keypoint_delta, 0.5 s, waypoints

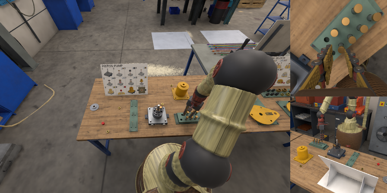R 330 782 431, -1 100 1, 76 1 -64, 28. Base. Camera 1734, 0 79 61, 100 0 0

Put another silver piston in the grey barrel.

R505503496501500501501499500 B500500500
